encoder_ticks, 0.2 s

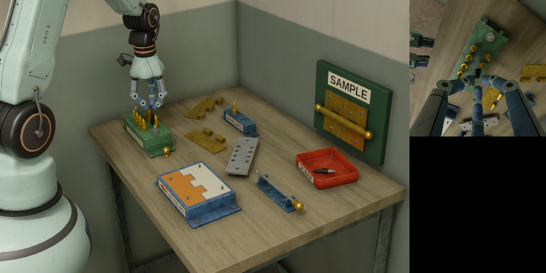R joints -31 17 114 -5 43 36, 358 224 112, -1 0 -100, 100 -2 -1, 14, tips 0 -15 147, 13 8 146, -12 7 147. Torso joints 269. Base. Camera -117 -1009 728, 40 78 -49, 87 -49 -6
1695,2236,3340,1987,2542,2459,14,0,-15,147,13,8,146,-12,7,147,269,0,0,2048

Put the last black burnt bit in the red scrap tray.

1697,2243,3344,1986,2532,2458,14,0,-15,147,13,8,146,-13,7,147,269,0,0,2048
